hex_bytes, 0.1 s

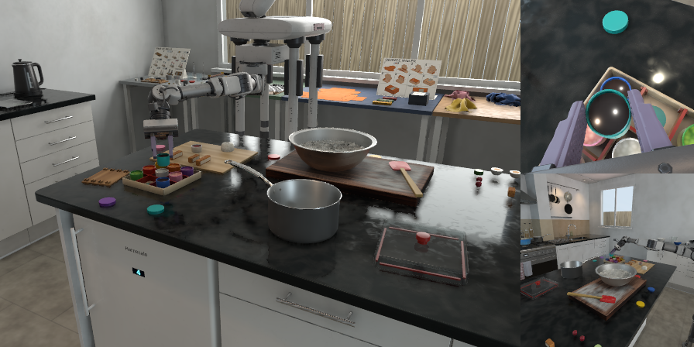R -319 447 1347, 15 71 -69, -98 0 -21, 40. Base. Camera 557, 0 36 93, 100 0 0

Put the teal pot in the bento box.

7C48AD8468097F57F5ACB800800800
